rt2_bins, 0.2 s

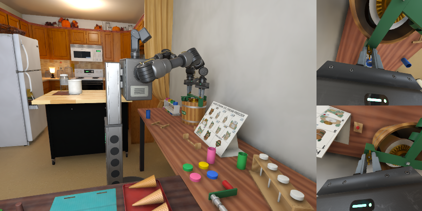R 613 -7 266, 0 0 -100, -38 92 0, 16. L 632 247 266, 0 0 -100, -98 -20 0, 16. Base. Camera -203 -1322 519, 31 93 -22, 95 -31 3

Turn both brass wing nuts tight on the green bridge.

0 128 128 128 127 129 66 255 128 128 128 126 128 43 255 128 128 128
